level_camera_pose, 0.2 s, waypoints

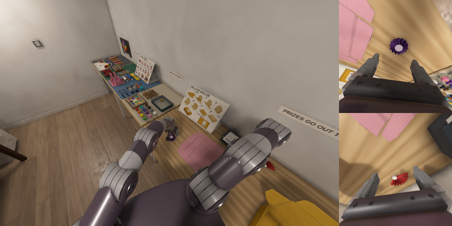R 590 758 334, 20 98 -7, -2 8 100, 94. L 21 767 537, 12 95 29, -92 0 39, 87. Base. Camera 863, 0 71 71, 100 0 0
R647689333520598493498508600094 L505692384512595529408500539087 B500500500

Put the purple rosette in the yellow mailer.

R673692331525597492532500595094 L505692384512595529407500538087
